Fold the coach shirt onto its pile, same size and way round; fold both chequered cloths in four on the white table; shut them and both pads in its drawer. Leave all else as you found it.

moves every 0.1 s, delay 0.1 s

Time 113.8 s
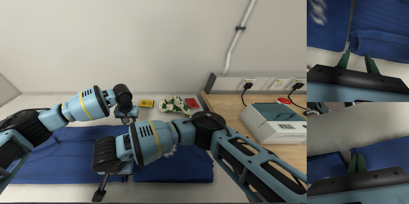C542 R468631278500600499400500500004e543573295 L468623335499600500400499499045e404569291 E500542

L499513503500501500500
L499512502
L500511501
L500508500
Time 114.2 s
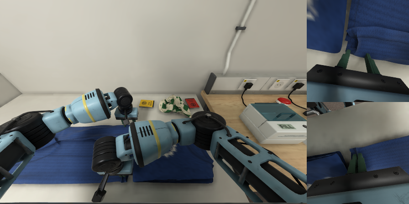C542 R468631278500600499400500500004e543573295 L467629337499600500400499500045e404572291 E500542

L500506500
hold
hold
L500500500
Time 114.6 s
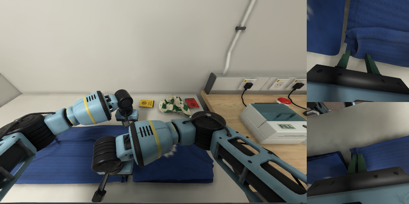C542 R468631278500600499400500500004e543573295 L467631337499600500400499500045e405573291 E500542

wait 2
L500502500
L500504500
L500505500
L500504500
